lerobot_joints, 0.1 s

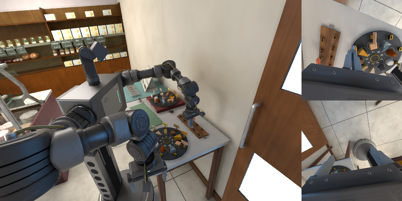R joints 137 51 -130 129 -72 20 -138, 410 -360 1141, 0 0 -100, -88 -47 0, 110. L joints 100 13 -114 78 -71 14 -77, 593 147 1009, 0 0 -100, -79 -61 0, 4. Torso joints 822. Base. Camera 519 -637 1667, -21 84 -50, 98 19 -9
{"right_j1.pos": 136.7, "right_j2.pos": 51.3, "right_j3.pos": -130.1, "right_j4.pos": 128.7, "right_j5.pos": -71.9, "right_j6.pos": 20.4, "right_j7.pos": -137.6, "right_grip.pos": 100, "left_j1.pos": 100.0, "left_j2.pos": 13.2, "left_j3.pos": -113.8, "left_j4.pos": 78.3, "left_j5.pos": -70.7, "left_j6.pos": 13.8, "left_j7.pos": -77.2, "left_grip.pos": 4, "t1.pos": 821.6, "forward.pos": 0.0, "left.pos": 0.0, "turn_left.pos": 0.0}

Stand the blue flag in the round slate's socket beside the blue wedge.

{"right_j1.pos": 136.7, "right_j2.pos": 51.5, "right_j3.pos": -130.1, "right_j4.pos": 128.8, "right_j5.pos": -71.9, "right_j6.pos": 20.3, "right_j7.pos": -137.6, "right_grip.pos": 100, "left_j1.pos": 100.2, "left_j2.pos": 8.3, "left_j3.pos": -112.2, "left_j4.pos": 84.3, "left_j5.pos": -70.4, "left_j6.pos": 12.1, "left_j7.pos": -57.5, "left_grip.pos": 4, "t1.pos": 822.2, "forward.pos": 0.1, "left.pos": 0.0, "turn_left.pos": 0.0}
